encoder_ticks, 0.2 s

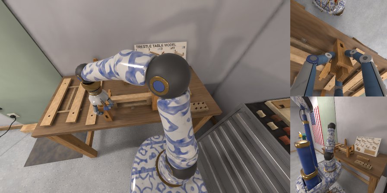R joints -19 20 32 99 -11 63 -34, 372 321 134, 1 2 -100, 1 100 2, 32, tips 0 -19 146, 23 14 148, -24 14 148. Torso joints 474. Base. Camera 16 140 643, 63 -9 -77, -14 -99 0
1827,2271,2418,3173,1919,2768,1659,32,0,-19,146,23,14,148,-24,14,148,474,0,0,2048

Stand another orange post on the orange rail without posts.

1845,2268,2421,3186,1934,2747,1634,18,0,-12,144,6,9,142,-7,9,142,474,0,0,2048
